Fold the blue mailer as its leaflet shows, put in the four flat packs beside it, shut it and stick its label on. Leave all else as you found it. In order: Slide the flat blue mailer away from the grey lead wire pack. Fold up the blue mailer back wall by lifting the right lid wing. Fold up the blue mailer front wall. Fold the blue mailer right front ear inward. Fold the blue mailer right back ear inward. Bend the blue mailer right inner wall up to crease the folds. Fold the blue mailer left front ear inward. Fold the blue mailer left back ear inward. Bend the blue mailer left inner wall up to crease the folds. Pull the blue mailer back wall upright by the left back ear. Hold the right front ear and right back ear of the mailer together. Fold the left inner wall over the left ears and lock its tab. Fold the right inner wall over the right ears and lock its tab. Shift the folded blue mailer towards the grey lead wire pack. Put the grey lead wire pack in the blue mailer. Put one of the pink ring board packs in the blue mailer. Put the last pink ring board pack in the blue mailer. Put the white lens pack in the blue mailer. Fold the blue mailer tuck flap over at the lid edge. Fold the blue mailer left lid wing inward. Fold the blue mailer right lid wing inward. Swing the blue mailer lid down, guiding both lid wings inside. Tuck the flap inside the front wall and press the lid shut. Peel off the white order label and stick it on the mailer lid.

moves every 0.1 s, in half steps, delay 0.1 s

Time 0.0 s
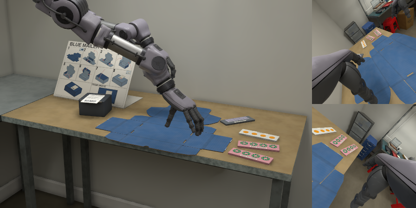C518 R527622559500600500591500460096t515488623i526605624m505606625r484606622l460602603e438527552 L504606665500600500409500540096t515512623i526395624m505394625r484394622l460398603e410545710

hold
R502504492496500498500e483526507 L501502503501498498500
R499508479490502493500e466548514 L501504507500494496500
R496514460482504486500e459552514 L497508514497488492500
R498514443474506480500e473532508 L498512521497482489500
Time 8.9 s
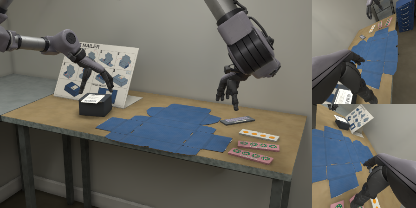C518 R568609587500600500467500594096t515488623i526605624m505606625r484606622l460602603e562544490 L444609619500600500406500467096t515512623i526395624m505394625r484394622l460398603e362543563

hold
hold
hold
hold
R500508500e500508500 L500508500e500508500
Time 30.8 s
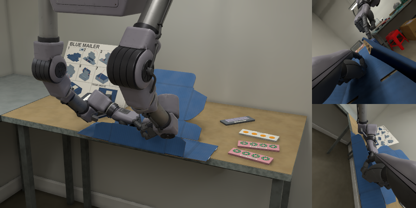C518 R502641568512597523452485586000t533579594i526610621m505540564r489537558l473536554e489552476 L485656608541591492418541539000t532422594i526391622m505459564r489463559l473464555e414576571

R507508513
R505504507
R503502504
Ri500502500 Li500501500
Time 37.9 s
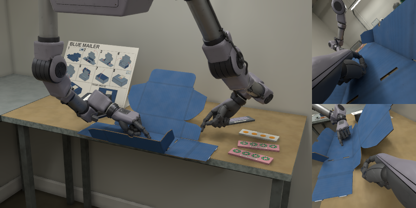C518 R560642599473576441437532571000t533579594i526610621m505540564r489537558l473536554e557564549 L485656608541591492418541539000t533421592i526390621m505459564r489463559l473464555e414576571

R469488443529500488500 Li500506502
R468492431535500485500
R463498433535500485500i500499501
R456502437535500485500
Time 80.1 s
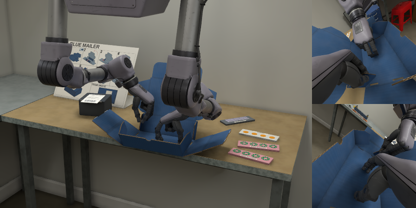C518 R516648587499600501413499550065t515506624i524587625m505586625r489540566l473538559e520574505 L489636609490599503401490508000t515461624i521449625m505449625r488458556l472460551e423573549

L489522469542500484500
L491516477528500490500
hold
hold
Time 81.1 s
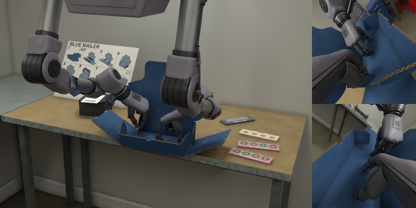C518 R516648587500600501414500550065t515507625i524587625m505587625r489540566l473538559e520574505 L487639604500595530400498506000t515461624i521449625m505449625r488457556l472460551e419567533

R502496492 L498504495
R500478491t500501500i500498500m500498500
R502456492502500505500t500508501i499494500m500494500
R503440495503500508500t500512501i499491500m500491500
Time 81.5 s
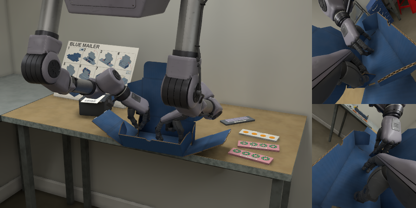C518 R516646585499600501413499550067t515505624i524587625m505587625r489540566l473538559e520574504 L487640604500595530400498506000t515461624i521449625m505449625r488457555l472460551e419567533

R505434491503498511500t500513500i499489500m500489500
R505434491503498511500t500510500i499489500m500489500
R506436492505498512500t500509500i499490500m500489500
R508436489505500512500t500502500i500495500m500495500
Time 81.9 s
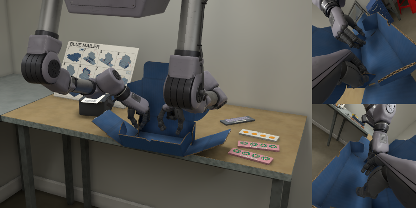C518 R517633584493600503413492549042t515519624i523575625m505575625r489540566l473538559e522573499 L487640604500595530400498506000t515461624i521449625m505449625r488457555l472460551e419567533

R520446479504500513500t500503500i500497500m500496500
R532456469504498513500t500503499i500498499m500498499
R545474461504498513500t501513497i499493499m500493498r500500497l500500498
R549488458503498511500t500502500i500499500m500499500r500500499l500500501
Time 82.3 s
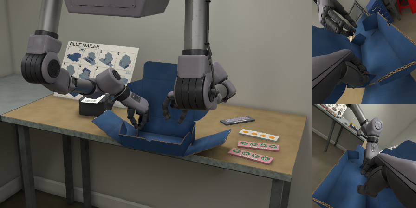C518 R520622580484599507414483548031t515523624i522569625m505569625r489540566l473538559e531571493 L487640604500595530400498506000t515461624i521449625m505449625r488457555l472460551e419567533

R553498455503498511500t500505499i500499500m500498500l500500499
R554500456505500512500t499495501i500503500m500503501r500500502l500500501
R549510458504500509500i500502501r500500501
R540522462503500506500t500496501i500502501
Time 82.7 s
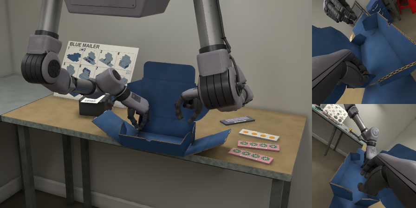C518 R531620572476597510415474547022t515529623i522567625m505566625r489540565l473538559e545566485 L487640604501595530400498506000t515461624i521449625m505449625r488457555l472460551e419567533

R517536480
R497546494499500502500t500501501i500498500m500499501
R487546504t500505500i499494499m500495500
R487542504i499494500
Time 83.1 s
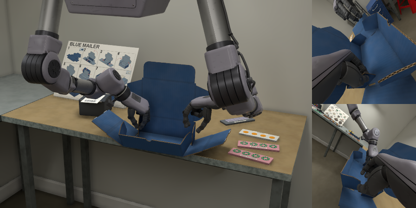C518 R535626567473596511416471546028t515525624i522568626m505568625r489540566l473538559e548565482 L487640604500595530400498506000t515461624i521449625m505449625r488457555l472460551e419567533

R491536504t500506500i499494500m500494500
R491532504i500496500m500495500
R492524503t500504500i499494500m500495500
R495516502t500505500i499494500m500494500
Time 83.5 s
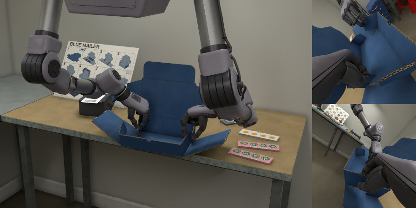C518 R533634568473596511416471546015t515532625i522561626m505561626r489540566l473538559e544567486 L487640604500595530400498506000t515461624i521449625m505449625r488457555l472460551e419567533

Rt500505500m500495500
Rt500505500i499494500m500495500
Rt500505500i499495500m500494500
R500500500498498499500t500505500
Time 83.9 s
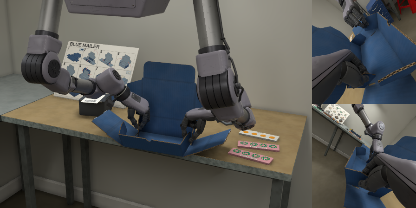C518 R532636568473596511416471546004t515537625i521555626m505555626r489540566l473538559e543568487 L487640604500595530400498506000t515461624i521449625m505449625r488457555l472460551e419567533

R503504508490496502500t500505498i500496498m500498498
R502508517482496504500t502515494i499492496m500495496r500500498l500500498
R502514526474494507500t503523489i499488494m500491493r500500497
R503516529469492507500t503525489i499486494m500489494l500500497
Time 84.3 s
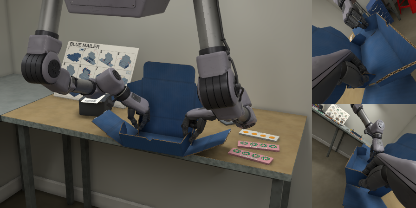C518 R533637569472596504416473546000t515539624i521553626m505553625r489540566l473538559e543569491 L487640603500595530400498506000t515461624i521449625m505449625r488457555l472460551e419567533

R503516529469492507500r500500497
R501516523474492507500t503523490r500500497l500500498
R501514516481494506500l500500498
R502510510490496502500r500500497l500500498
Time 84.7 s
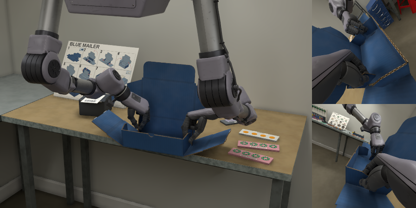C518 R533640574467593483414478547000t515540624i521552625m505553625r489540562l473538556e545573506 L487640604500595530400498506000t515461624i521449625m505449625r488457555l472460551e419567533

R501514507496498500500l500501498
R501520507
R502520505r500501498l500501498
hold
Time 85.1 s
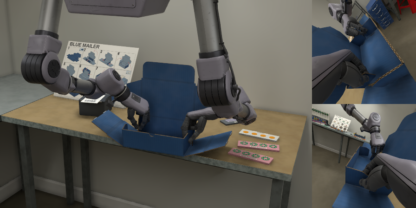C518 R533640575467592480413478545000t515540624i521552625m505553625r489540559l473538553e545574509 L487640603500595530400498506000t515461624i521448625m505449625r488457555l472460551e419567533

hold
Rr500501498l500501500
hold
hold
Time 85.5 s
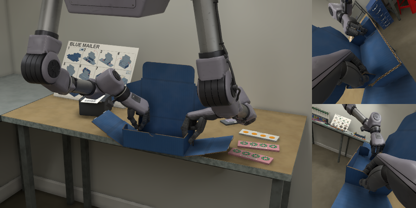C518 R533640575468593482413478544000t515540624i521552625m505553625r488541557l473539551e545574509 L487640603500595530400498506000t515461624i521448625m505449625r488457555l472460551e419567533

hold
hold
L501498507
L500498509
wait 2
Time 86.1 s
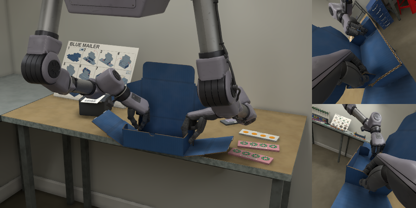C518 R533640575468593482413478544000t515540624i521552625m505553625r488542556l472539551e545574509 L487640603500595530400498506000t516461624i521448625m505449625r488457555l472460551e419567533

hold
R501514503 L500498504
R501512503 L500498504500502500500t503482493i499508497m500509496
R501510503 L490496506498512499500t501494498i500503499m500503499
L481496506497522501500t500501500i500499500m500499500
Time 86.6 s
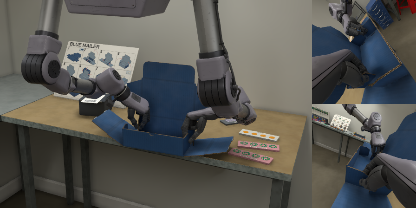C518 R533640575467593481413479545000t515540624i521552625m505552625r488542556l472539551e545574509 L487640604501595530400498508000t516461624i521448625m505449625r488457555l472460551e419567534

L476496508497528501500
L478496507496528500500i500499500
L484498505498518499500t500500499i500499500m500500499
Lt500502500i500497500m500498500
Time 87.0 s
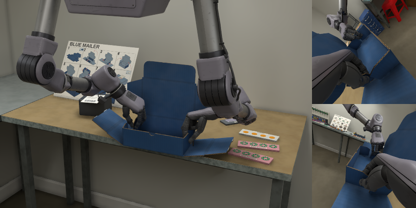C518 R533640575467592481413479545000t515540624i521552625m505552625r488542556l472539551e545574509 L483639604506596527404499526002t516464624i521447625m505447625r488457555l472460551e413569539

L499500502t500507500i501492500m500491499r500501503l500501502
L499498502t500512500i501488500m500485499r500503506l500501504
L498488499t500512500i501487500m500485500r500502507l501502505
L498476495t499507500m500491501r500502506l500501505
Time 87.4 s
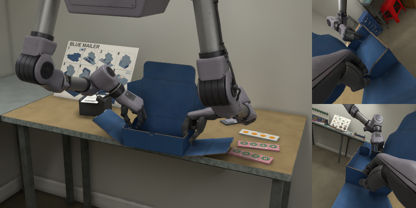C518 R533640575467592480413479545000t515540624i521552625m505552625r488542556l472539551e545574509 L482639604507596528404499527020t516472624i522438625m505436624r488459559l473461554e412569540

L497462492t499502500r500500505l500501504
L496452487l500500503
L495446484r500500502
L493444483t500502500i500497500m500498500
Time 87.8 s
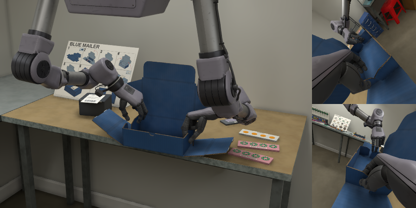C518 R533640575467592480413479545000t515540624i521552625m505552625r488542556l472539551e545574509 L481630602507596528404499527030t515476624i522431625m505430625r489460565l473462559e410567537

L483448477t500505500i501494500m500495500
L469450468t500509500i501491500m500491500
L450454458t500511500i501489500m500489500
L436462451498498499500t500512500i501489500m500489500
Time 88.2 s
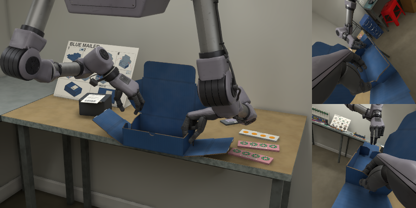C518 R533640575467592480413479545000t515540624i521552625m505552625r488542556l472539551e545574509 L477620596507596528404499527043t515482624i523424625m505424625r489460566l473462559e404563532

L422480446497490492500t500509500i501491500m500491500
L416498449495482484500
L413516459492474476500
L413530472492468473500
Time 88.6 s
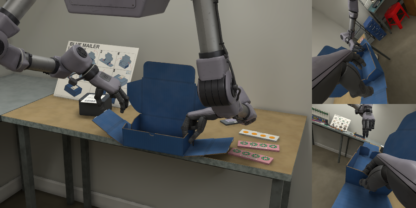C518 R533640575467592480413478545000t515540624i521552625m505552625r488542556l472539551e545574509 L461616585512596525402507519064t515492624i524414625m505414625r489460566l473462559e383548528

L412544483492466473500
L414554491492464473500
L412560495492462473500
L412562495492462471500
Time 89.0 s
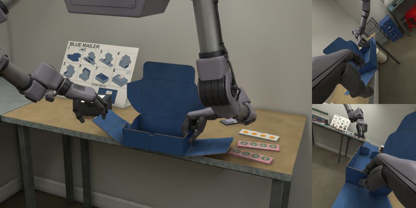C518 R533640575467592480413479545000t515540624i521552625m505552625r488542556l472539551e545574509 L446623581524594522403525498064t515493624i524414625m505413625r489460566l473462559e376536522

L418568498492462471500
L428576503492462471500
L459588510492462471500
L487596516492462471500
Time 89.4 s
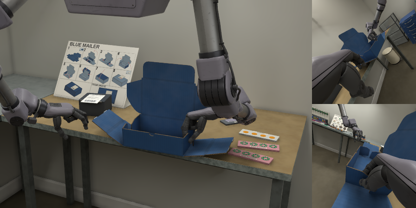C518 R533640575467592480413479545000t515540624i521552625m505552625r488542556l472539551e545574509 L429639581539589525417545468064t515493624i524414625m505413625r489460566l473462559e380540521

L510586519493472478500
L514564516497486489500
L510536512
hold
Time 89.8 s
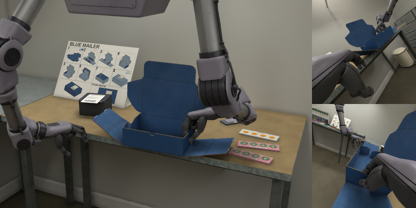C518 R533640575467592480413479545000t515540624i521552625m505552625r488542556l472539551e545574509 L430654583546584528430554454064t515493624i524414625m505413625r489460566l473462559e392555528

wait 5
L499500502
hold
hold
hold
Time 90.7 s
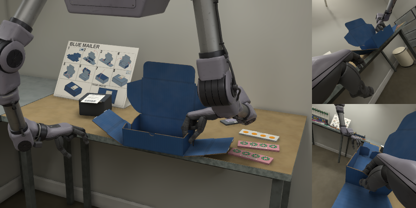C518 R533640575467592480413479545000t515540624i521552625m505552625r488542556l472539551e545574509 L430655584546584528429554454064t515493624i524414625m505413625r489460566l473462559e394556529

L505500516
L511500531
L516500542
L516500547
L514500546
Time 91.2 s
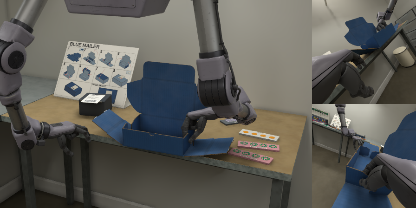C518 R533640575467592480413479545000t515540624i521552625m505552625r488542556l472539551e545574509 L432655588546584528429554454064t515493624i524414625m505413625r489460566l473462559e394558531

L512496538
L509480521
L509464509
L509454505
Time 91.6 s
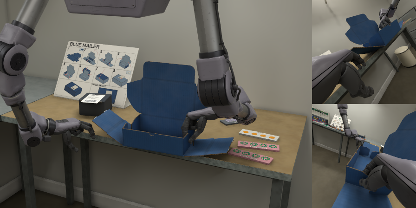C518 R533640575467592480413479545000t515540624i521552625m505552625r488542556l472539551e545574509 L434654595546584528429554454064t515493624i524414625m505413625r489460566l473462559e394559534

L514452507
L524442501
L533432493
L544430485
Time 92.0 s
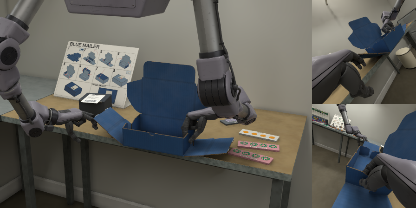C518 R533640575467592480413479545000t515540624i521552625m505552625r488542556l472539551e545574509 L437645596546585528429553454064t515493624i524414625m505413625r489460566l473462559e390553528

L555436481
L566450478
L571466476i500499501
L567484479
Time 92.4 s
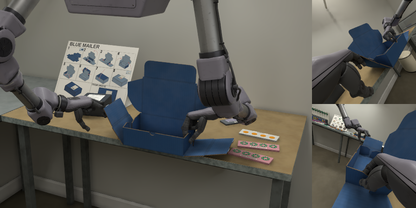C518 R533640575467592480413479545000t515540624i521552625m505552625r488542556l472539551e545574509 L449630592545585528429553454064t515493624i524414625m505413625r489460566l473462559e392547518

L557496482
L545504487500504500500
L536506492500508500500
L527504496500514500500
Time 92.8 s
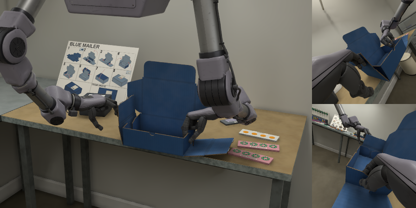C518 R533640575467592480413479545000t515540624i521552625m505552625r488542556l472539551e545574509 L461629588545585528429553454065t514493624i524413626m505413625r489460566l473462559e402547512

L522504498500518500500t501501500
L521502502498524499500i500499499
L523502503498530499500
L527506509500540496500
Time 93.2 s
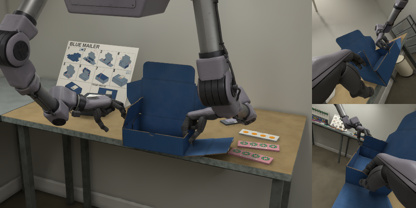C518 R533640575467592480413479545000t515540624i521552625m505552625r488542556l472539551e545574509 L466629587548585522424553463065t515493624i524415626m505413625r489460566l473462559e402550515

L531512514503548490500
L536516521504552488500i501494500
L543516522502552492500t500498500i500495500m500502500
L544516523499548502500
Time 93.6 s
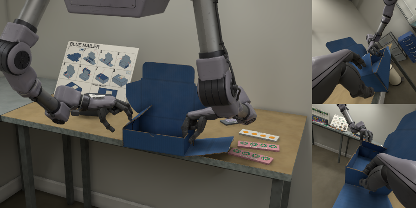C518 R533640575467592480413479545000t515540624i521552625m505553625r488542556l472539551e545574509 L471631588556582510419557484064t515494624i524417625m505413625r489460566l473462559e400559529

L545518526500546513500t500497500i500502500
L540518528504544527500i500501500
L533518528508540536500t500490500i500506500m500503500r500500499
L520516526513532536500t500488500i500506501m500505500r500500498l500500498
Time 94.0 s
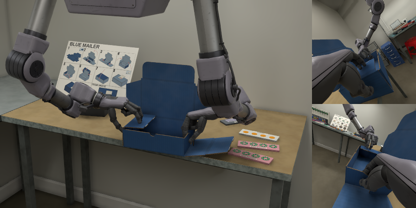C518 R533640575467592480413479545000t514540624i521552625m505553625r488542556l472539551e545574509 L480634592551585490416552516062t515491624i524414625m505415625r489460566l473462559e405568544

L511516522518520530500t500493500i500504500m500504500r500500497
L509514518522510527500i500501500l500500498
L506512514524502524500t500496500i500505500m500505500
L503508511524498524500
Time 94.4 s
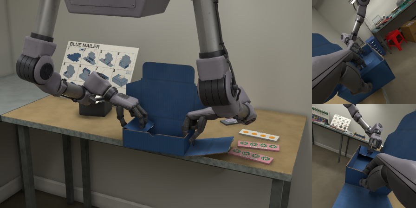C518 R533640575467593481413479545000t514540624i521552625m505553625r488542556l472539551e545574509 L483638597529596494411529534050t516482624i524418625m505418625r489460563l473462557e409571550

L502508510525496525500m500505500
L502506510525494522500t500496500i500505500m500504500
L500508509522496518500t500496500i500505500m500504500
L500510509518496518500t500496499i500505499
